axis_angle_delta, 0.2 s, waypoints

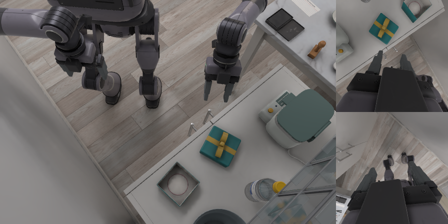R 401 44 219, 0 0 -100, 0 -100 0, 94. L 419 440 177, 44 0 -90, 1 -100 1, 51. Camera 755 316 873, -36 -3 -93, -10 100 1

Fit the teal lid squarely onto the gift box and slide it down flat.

right position: 0.0 0.0 0.0
left position: 3.7 2.4 -3.5; rotation: 0.10 -0.99 0.08 6.5
